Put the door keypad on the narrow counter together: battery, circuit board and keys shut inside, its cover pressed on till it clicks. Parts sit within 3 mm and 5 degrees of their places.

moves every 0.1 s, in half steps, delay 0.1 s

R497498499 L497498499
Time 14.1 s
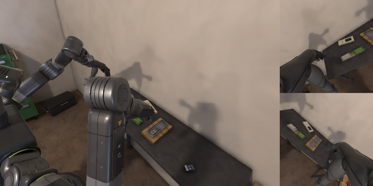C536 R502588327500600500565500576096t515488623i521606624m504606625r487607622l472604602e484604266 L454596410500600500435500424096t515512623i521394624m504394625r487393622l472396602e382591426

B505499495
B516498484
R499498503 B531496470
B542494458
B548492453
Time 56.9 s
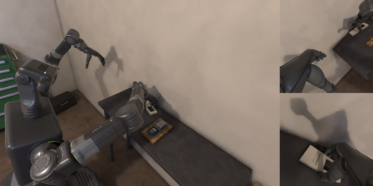C536 R530664440501600500590499543054t515510624i524579626m506579625r490540566l479539560e497604350 L430603471500600500412500452096t515512623i521394624m504394625r487393622l472396602e349605473

Rt502525496i499492499m500492498r500500497l500500497
Rt502531494i499487498m500487497l501500497
Rt501528494r500500497
Rt501530493i499484497m499484496r500500497l501501497
hold
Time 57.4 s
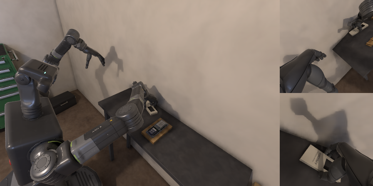C536 R530664440501600500590499543050t515514624i524579625m506580625r491540562l479539556e497604350 L430603471500600500412500452096t515512623i521394624m504394625r487393622l472396602e349605473

Rt502530493r500500497l500500498
R500496496t503530493r499500497l500500498
R500492496
R499484498r500501498l500501498
R499476498
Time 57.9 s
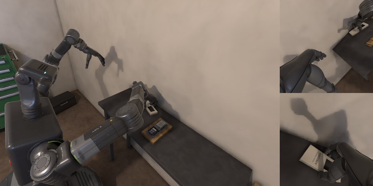C536 R530663440501600500590499543050t515514624i524579625m506579625r490540558l479540553e497604350 L430603471500600500412500452096t515512623i521394624m504394625r487393622l472396602e349605473

R499474498
R501476497r499501499l500501499
R501484497
hold
R498496497r500501499
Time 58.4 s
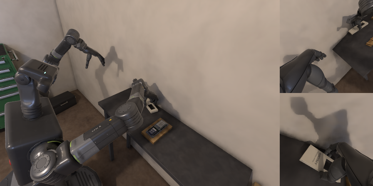C536 R530659440501600500590499543050t515514624i524579625m506579625r490542557l478542552e497602350 L430603471500600500412500452096t515512623i521394624m504394625r487393622l472396602e349605473

hold
R500494496500498500500
R501484495500490500500
R500470493500478500500
R501454483500460500500
R505444469500446500500
R510448447500438500500e534494421
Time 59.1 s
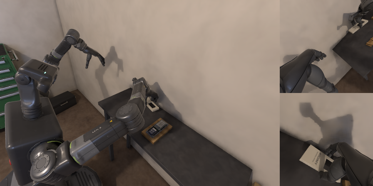C536 R530652438501600500580499560050t515514624i524579625m506579625r490542556l478542551e501600341 L430603471500600500412500452096t515512623i521394624m504394625r487393622l472396602e349605473

R511460433501434502500
R511474423501432502500
R512484420500432500500
R513492417500432500500
R513496417500432500500e519540439
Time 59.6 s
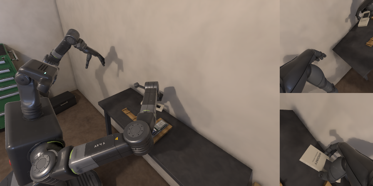C536 R533644421501600501532499595050t515514624i524579625m506579625r490542556l478542551e509606319 L430603471500600500412500452096t515512623i521394624m504394625r487393622l472396602e349605474

R513498417500432500500e514536454
R511500418500432500500e511532468
R511506418498432501500e507530477
R512510420498432501500e505526490
R513516424499434503500
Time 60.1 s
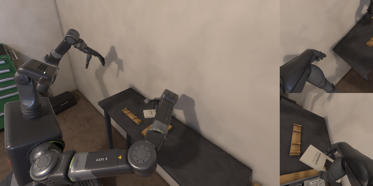C536 R537645400502600501473499596050t515514624i524579625m506579625r490542556l478542551e511614309 L430603471500600500412500452096t515512623i521394624m504394625r487393622l472396602e349605474

R509524431499438503500
R505534447498448501500
R502536468498460501500
R498530485498478501500
R499520494498490501500
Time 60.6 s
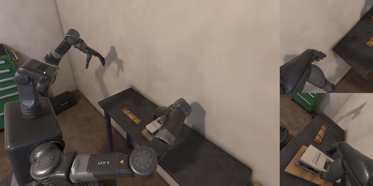C536 R539652387500600503433498574050t515514624i524579625m506579625r490542556l478542551e512620311 L430603471500600500412500452096t515512623i521394624m504394625r487393622l472396602e349605473

R498508497
hold
hold
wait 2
R499500498
R499502498
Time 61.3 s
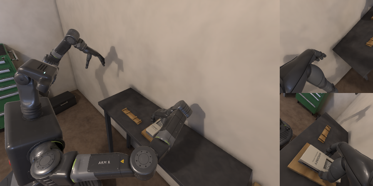C536 R539654387500600502432499573050t515514624i524579625m506579625r490542556l478542551e512620311 L430603471500600500412500452096t515512623i521394624m504394625r487393622l472396602e349604473

R499502498
R499502498
R499502498
R498502497
R498502497
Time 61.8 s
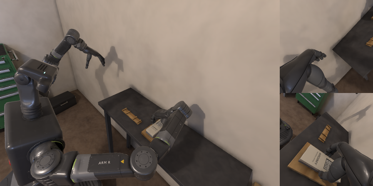C536 R539656387500600502432499573050t515514624i524579625m506579625r490542556l478542551e512621311 L430603471500600500412500452096t515512623i521394624m504394625r487393622l472396602e349604473

hold
hold
R497502499
R497506499
R499508498
R499510498
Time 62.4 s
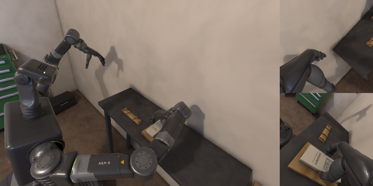C536 R539656387500600502432499573050t515514624i524579625m506579625r490542556l478542551e512621311 L430603471500600500412500452096t515512623i521394624m504394625r487393622l472396602e349604473

R499512498
R499514498
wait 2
R501508497
R501504497
R499498498
R499494498
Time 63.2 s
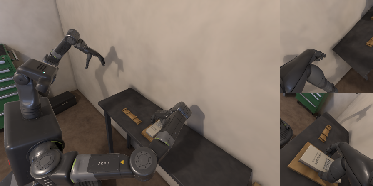C536 R539656387500600502432499573050t515514624i524578625m506579625r490542556l478542551e512621311 L430603471500600500412500452096t515512623i521394624m504394625r487393622l472396602e349605473

R499494498
hold
hold
hold
R499494498
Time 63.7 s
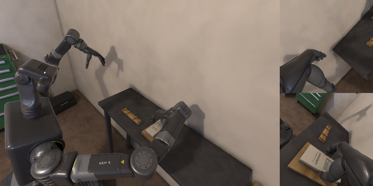C536 R539656387500600502432499573050t515514624i524578625m506579625r490542556l478542551e512621311 L430603471500600500412500452096t515512623i521394624m504394625r487393622l472396602e349604473

R499492498e500490504
R499492498
R499492498
R499494498498500501500
hold
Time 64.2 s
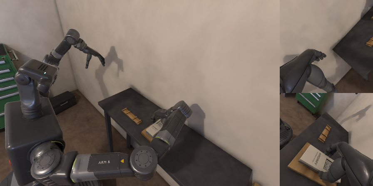C536 R539654387500600502432499573050t515514624i524578625m506579625r490542556l478542551e512620311 L430603471500600500412500452096t515512623i521394624m504394625r487393622l472396602e349605473

hold
R497500499
hold
R497502499
R497502499
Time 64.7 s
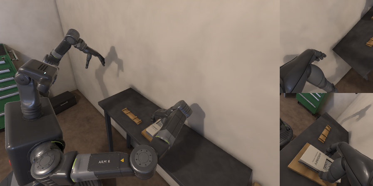C536 R539655387500600501432499573050t515514624i524578625m506579625r490542556l478542551e512620312 L430603471500600500412500452096t515512623i521394624m504394625r487393622l472396602e349605473

R497502499
R498502497502500499500
R498504497
hold
R499502498
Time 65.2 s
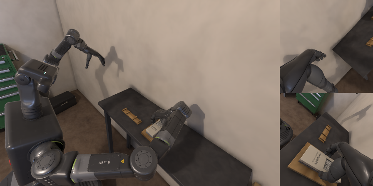C536 R539656387500600502432499573050t515514624i524578625m506579625r490542556l478542551e512620311 L430603471500600500412500452096t515512623i521394624m504394625r487393622l472396602e349605473

hold
hold
R499504498
R499508498
R499510498
R499514498
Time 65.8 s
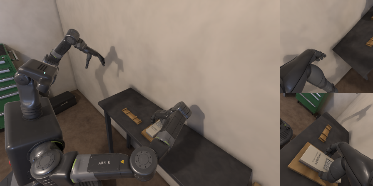C536 R539656387500600502432499573050t515514624i524578625m506579625r490542556l478542551e512621311 L430603471500600500412500452096t515512623i521394624m504394625r487393622l472396602e349605473

R499516498
R499518498i498485498m501486497r500501499l500500499
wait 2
R499512498
R499506498
R499500498
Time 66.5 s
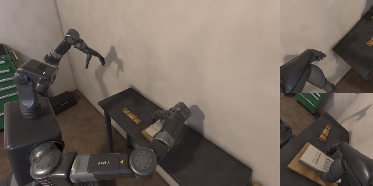C536 R539656387500600502432499573050t515513624i523578625m507578625r490543556l478542551e512621311 L430603471500600500412500452096t515512623i521394624m504394625r487393622l472396602e350605474

R499494498
hold
hold
R498496497m499485496
hold
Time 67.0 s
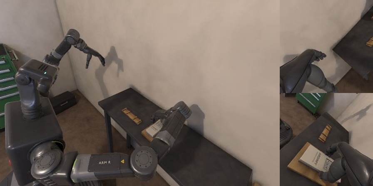C536 R539656387500600502432499573050t515513624i524578625m507579625r490543556l478542551e512621311 L430603471500600500412500452096t515512623i521394624m504394625r487393622l472396602e349605473

hold
R499496498
R499494498
R497492499
R497492499498500501500
R499494498
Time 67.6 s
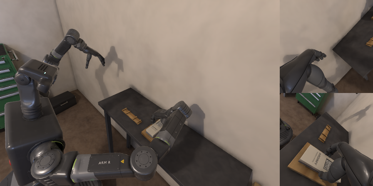C536 R539655387500600502432499573050t515513624i523579625m507579625r490543556l478542551e512620311 L430603471500600500412500452096t515512623i521394624m504394625r487393622l472396602e349605473

R499496498
hold
hold
hold
R500498500503500501500
R500500500
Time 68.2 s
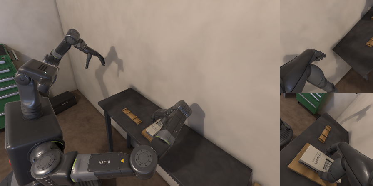C536 R539654387499600501432498573050t515513624i523579625m507579625r490543556l478542551e512620312 L430603471500600500412500452096t515512623i521394624m504394625r487393622l472396602e349605473

R499502498
R498504497
hold
R497502499
R497502499
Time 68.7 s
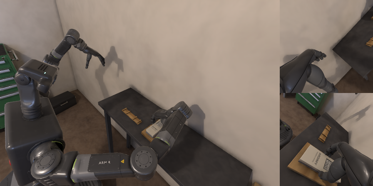C536 R539656387499600502432498573050t515513624i523579625m507579625r490543556l478542551e512621311 L430603471500600500412500452096t515512623i521394624m504394625r487393622l472396602e349605473

hold
hold
R499504498t501530493
R499508498
R499512498
R499514498
